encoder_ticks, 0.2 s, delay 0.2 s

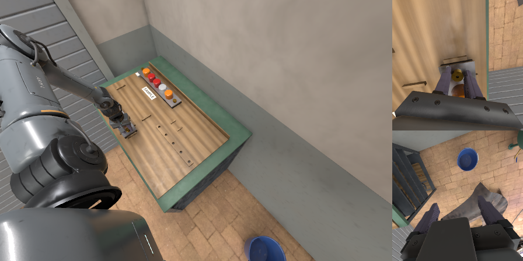R joints -36 132 16 130 -49 9 153, 363 -336 267, 0 0 -100, 0 -100 0, 94. L joints 18 104 -91 99 -17 5 163, 104 647 54, 0 0 -100, -97 26 0, 32. Torso joints 596. Base. Head 55 61. Camera 197 54 831, 27 40 -87, 82 -57 0
1644,3545,2235,3529,1487,2155,3787,94,2256,3232,1012,3171,1850,2103,3903,32,596,0,0,2048,2679,2742

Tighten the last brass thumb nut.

1644,3545,2235,3530,1487,2155,3787,94,2246,3232,1018,3171,1853,2103,3842,18,596,0,0,2048,2679,2742
